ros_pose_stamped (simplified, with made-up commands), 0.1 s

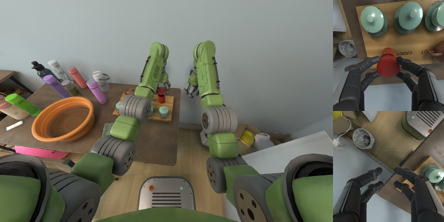R 609 -166 899, 0 0 -100, -54 84 0, 25, tips 19 -21 147, 18 20 146, -18 20 147, -18 -20 146. L 659 35 873, 0 0 -100, 24 97 0, 33, tips 19 24 146, 18 -25 146, -18 -25 146, -18 25 146. Base. Head 0 53. Camera 109 0 1389, 60 0 -80, 0 -100 0
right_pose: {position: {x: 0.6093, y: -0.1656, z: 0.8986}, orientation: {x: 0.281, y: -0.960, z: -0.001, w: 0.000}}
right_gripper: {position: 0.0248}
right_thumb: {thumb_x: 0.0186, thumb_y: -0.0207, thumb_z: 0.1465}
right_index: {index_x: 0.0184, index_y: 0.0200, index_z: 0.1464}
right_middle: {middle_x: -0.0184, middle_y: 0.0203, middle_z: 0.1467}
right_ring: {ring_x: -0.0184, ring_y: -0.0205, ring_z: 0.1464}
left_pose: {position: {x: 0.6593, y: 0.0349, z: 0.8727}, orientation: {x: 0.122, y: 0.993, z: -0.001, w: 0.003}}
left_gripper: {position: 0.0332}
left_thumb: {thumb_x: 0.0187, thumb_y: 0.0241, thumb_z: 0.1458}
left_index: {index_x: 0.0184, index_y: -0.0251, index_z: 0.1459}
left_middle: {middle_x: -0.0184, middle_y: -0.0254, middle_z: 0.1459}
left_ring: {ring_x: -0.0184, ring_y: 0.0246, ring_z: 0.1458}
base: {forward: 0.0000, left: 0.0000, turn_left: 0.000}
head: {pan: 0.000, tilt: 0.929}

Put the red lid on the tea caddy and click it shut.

right_pose: {position: {x: 0.6095, y: -0.1657, z: 0.8985}, orientation: {x: 0.281, y: -0.960, z: -0.001, w: 0.000}}
right_gripper: {position: 0.0249}
right_thumb: {thumb_x: 0.0187, thumb_y: -0.0208, thumb_z: 0.1465}
right_index: {index_x: 0.0184, index_y: 0.0201, index_z: 0.1464}
right_middle: {middle_x: -0.0184, middle_y: 0.0199, middle_z: 0.1469}
right_ring: {ring_x: -0.0184, ring_y: -0.0200, ring_z: 0.1465}
left_pose: {position: {x: 0.6583, y: 0.0351, z: 0.8707}, orientation: {x: 0.122, y: 0.992, z: -0.003, w: 0.020}}
left_gripper: {position: 0.0183}
left_thumb: {thumb_x: 0.0182, thumb_y: -0.0013, thumb_z: 0.1353}
left_index: {index_x: 0.0214, index_y: 0.0119, index_z: 0.1279}
left_middle: {middle_x: -0.0154, middle_y: 0.0116, middle_z: 0.1279}
left_ring: {ring_x: -0.0154, ring_y: -0.0114, ring_z: 0.1287}
base: {forward: -0.0001, left: 0.0002, turn_left: 0.000}
